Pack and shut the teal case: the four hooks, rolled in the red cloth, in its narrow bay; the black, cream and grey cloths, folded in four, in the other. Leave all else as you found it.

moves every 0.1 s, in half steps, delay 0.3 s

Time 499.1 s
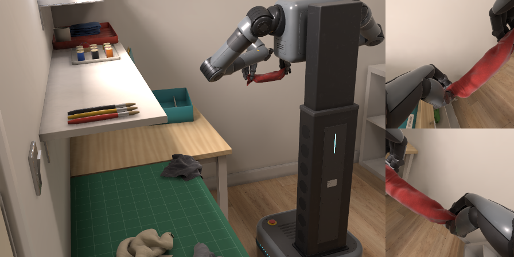C522 R615662826499600502468498595000t516545621i525559625m506556624r487553621e714612784 L568665812500600500521500402000t517455621i524442625m506443624r487449621e515627718

B510500500
B510500500
B510500500
B510500500
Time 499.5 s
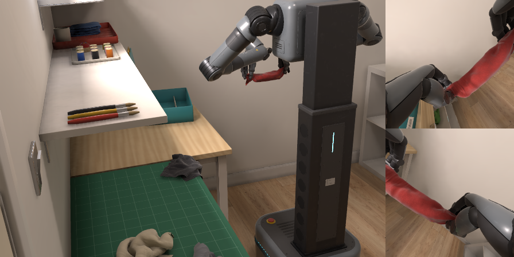C522 R614662829499600502468498595000t516545621i525559625m506556624r487553621e713612787 L567665815500600500521500402000t517455621i524442625m506443624r487449621e514627722

B511500500
B511500500
B510500500
B510500500
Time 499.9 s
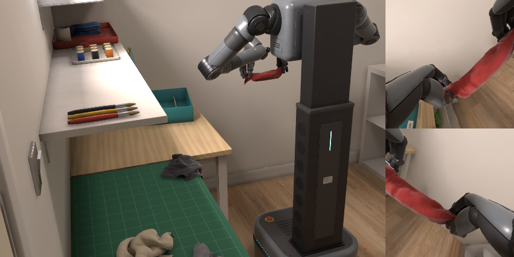C522 R613662833499600502468498595000t516545621i525559625m506556624r487553621e711612791 L566665820500600500521500402000t517455621i524442625m506443624r487449621e513627726

B510500500
B509500500
B509500500
B509500501
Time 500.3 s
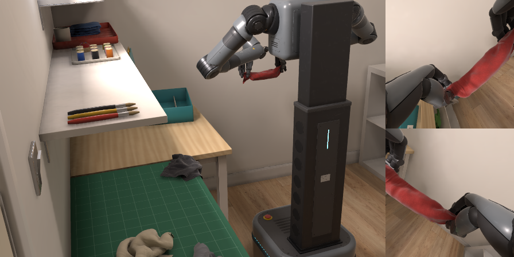C522 R611662838499600502468498595000t516545621i525559625m506556624r487553621e710612796 L564665824500600500521500402000t517455621i524442625m506443624r487449621e512627730

B508500501
B507500500
B506500500
B505500500
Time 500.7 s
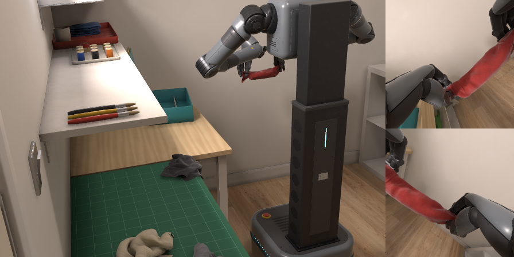C522 R610662842499600502468498595000t516545621i525559625m506556624r487553621e709612800 L563665828500600500521500402000t517455621i524442625m506443624r487449621e510627734

B504500500
B504500500
hold
B502500500
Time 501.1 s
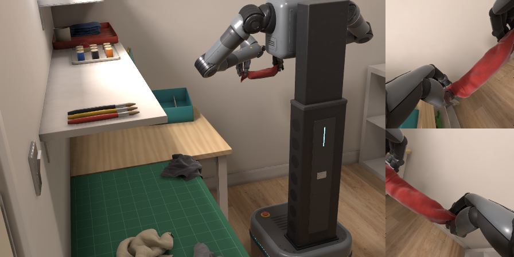C522 R609662844499600502468498595000t516545621i525559625m506556624r487553621e708612802 L562665831500600500522500402000t517455621i524442625m506443624r487449621e510627737

hold
hold
hold
B501500500
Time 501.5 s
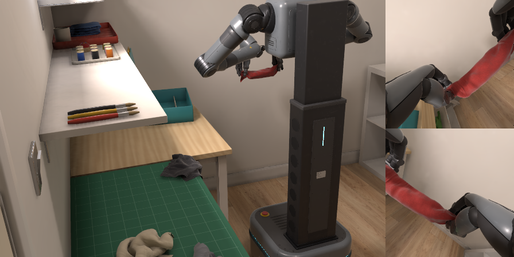C522 R609662846499600502468498595000t516545621i525559625m506556624r487553621e707612804 L562665832500600500522500402000t517455621i524442625m506443624r487449621e509627738

B502500500
B503500500
B503500500
B503500500
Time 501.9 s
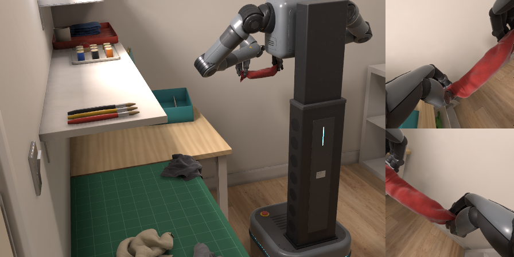C522 R609662846499600502468498595000t516545621i525559625m506556624r487553621e707612804 L562665832500600500522500402000t517455621i524442625m506443624r487449621e509627738

B504500500
B504500500
B504500500
B505500500
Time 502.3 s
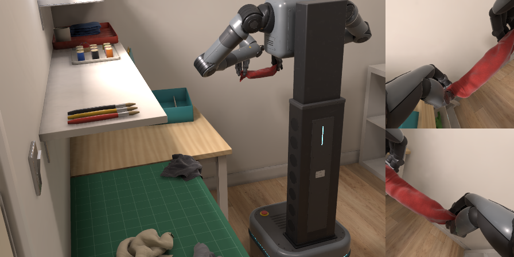C522 R608662847499600502468498595000t516545621i525559625m506556624r487553621e707612805 L561665834500600500522500402000t517455621i524442625m506443624r487449621e509627739

B505500500
B505500500
B505500500
B506500500
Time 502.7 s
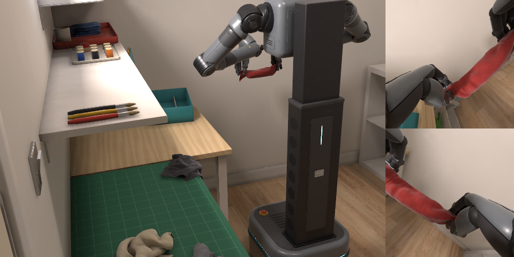C522 R608662849499600502468498595000t516545621i525559625m506556624r487553621e706612807 L561665836500600500522500402000t517455621i524442625m506443624r487449621e508627741

B505500500
B505500500
B505500500
B505500500
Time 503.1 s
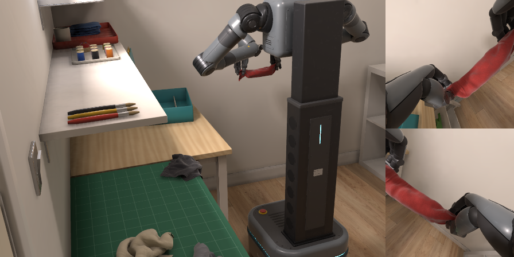C522 R607662851499600502468498595000t516545621i525559625m506556624r487553621e706612809 L560665838500600500522500402000t517455621i524442625m506443624r487449621e507627744

B504500500
B504500500
B504500500
B504500500
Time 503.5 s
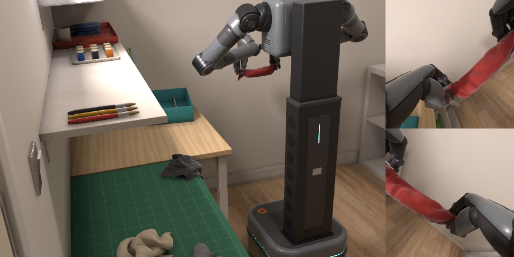C522 R606662853499600502468498595000t516545621i525559625m506556624r487553621e705612811 L559665840500600500522500402000t517455621i524442625m506443624r487449621e507627746

B503500500
B502500500
B502500500
hold
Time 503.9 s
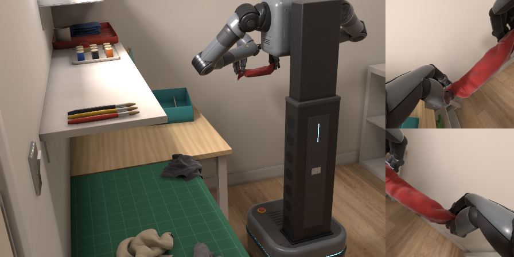C522 R606662855499600502468498595000t516545621i525559625m506556624r487553621e704612813 L559665842500600500522500402000t517455621i524442625m506443624r487449621e506627747

hold
hold
B501500503
B501500507
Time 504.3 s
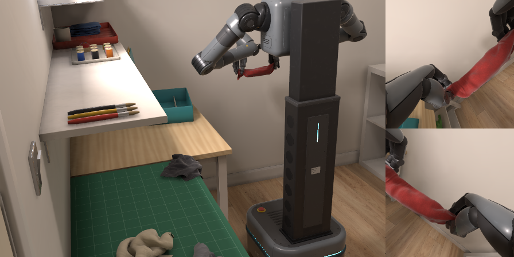C522 R606662856499600502468498595000t516545621i525559625m506556624r487553621e704612814 L559665842500600500522500402000t517455621i524442625m506443624r487449621e506627748

B502500512
B502500515
B502500515
B501500512
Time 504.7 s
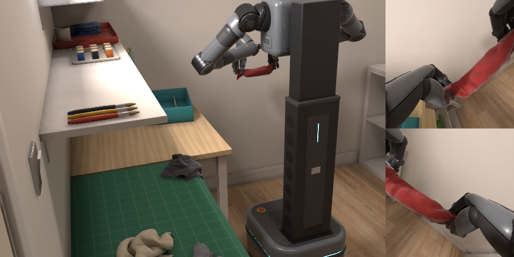C522 R604662856499600502466498594000t516545621i525559625m506556624r487553621e703612815 L557665842500600500523500403000t517455621i524442625m506443624r487449621e506627748

B501500508
hold
hold
B500500500
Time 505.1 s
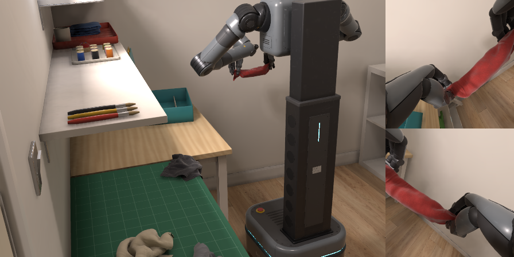C522 R599662856499600502463498593000t516545621i525559625m506556624r487553621e700612819 L552665840500600500527500404000t517455621i524442625m506443624r487449621e505627744

hold
B500500502
B500500503
B501500504
B501500504
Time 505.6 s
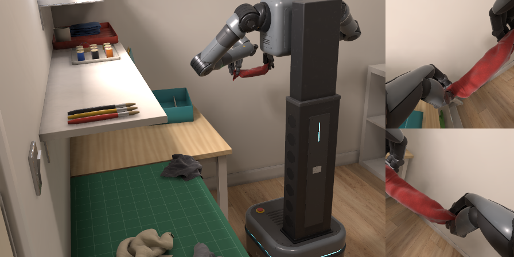C522 R598662856499600502462498593000t516545621i525559625m506556624r487553621e699612820 L552665840500600500527500404000t517455621i524442625m506443624r487449621e505627743

B501500505
B500500505
B500500506
B501500506
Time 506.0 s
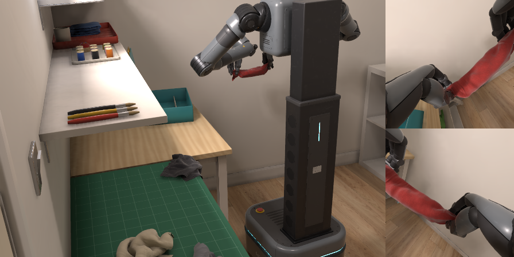C522 R597662856499600502461498592000t516545621i525559625m506556624r487553621e698612821 L551665840500600500528500404000t517455621i524442625m506443624r487449621e505627742

B501500506
B501500506
B501500507
B501500508
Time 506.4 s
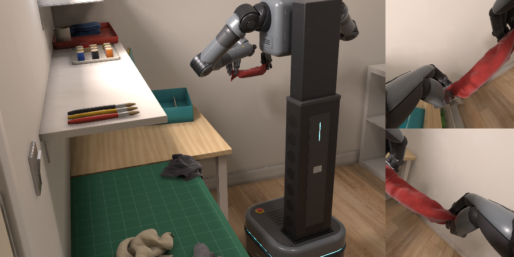C522 R595662856499600502460498592000t516545621i525559625m506556624r487553621e696612822 L549665839500600500530500404000t517455621i524442625m506443624r487449621e504627741

B501500508
B501500508
B501500508
B501500508
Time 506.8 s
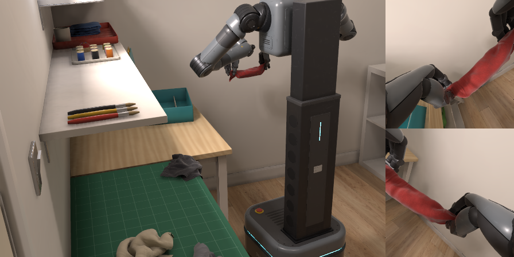C522 R592662856499600502458498591000t516545621i525559625m506556624r487553621e694612825 L547665838500600500532500405000t517455621i524442625m506443624r487449621e504627739

B501500508
B501500509
B502500509
B502500509
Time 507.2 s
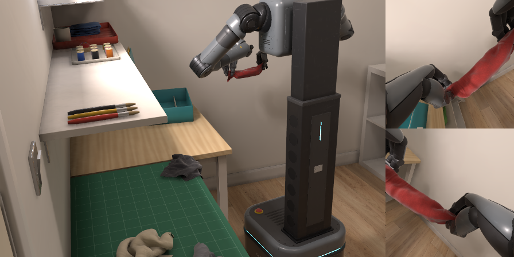C522 R589662856499600502456498590000t516545621i525559625m506556624r487553621e692612827 L544665836500600500534500406000t517455621i524442625m506443624r487449621e504627736

B501500509
B501500509
B501500509
B501500508
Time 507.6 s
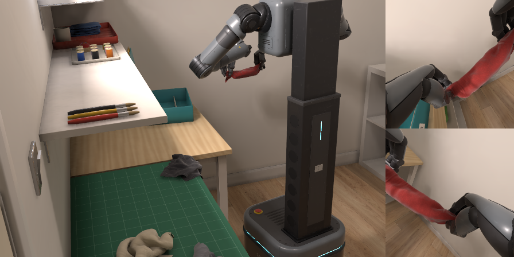C522 R585662856499600502453498588000t516545621i525559625m506556624r487553621e689612830 L541665835500600500536500407000t517455621i524442625m506443624r487449621e504627734

B501500508
B501500508
B501500508
B501500508
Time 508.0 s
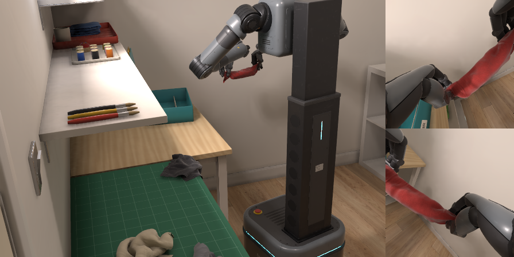C522 R582662855499600502451498587000t516545621i525559625m506556624r487553621e686612832 L538665833500600500539500408000t517455621i524442625m506443624r487449621e503627731

B501500508
B501500507
B501500507
B501500506
